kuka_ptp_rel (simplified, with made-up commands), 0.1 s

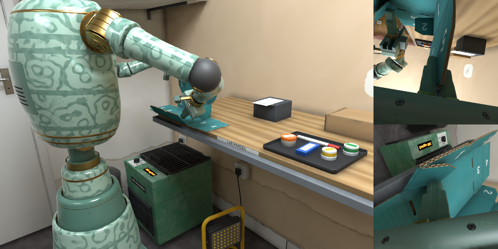R joints 52 58 -75 108 114 -45 43, 408 -140 51, 7 75 -66, 6 66 75, 0. L joints 56 13 -34 67 120 -96 -40, 557 8 175, -8 -87 -49, 99 -11 4, 2. Torso joints 348. Base. Camera -337 -1040 396, 61 73 -31, 75 -66 -5

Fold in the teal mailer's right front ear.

R: PTP_REL {A1 -0.23, A2 0.65, A3 1.12, A4 -1.89, A5 3.51, A6 -1.71, A7 -3.05}
R: GRIP(0.1)
L: GRIP(0.0)
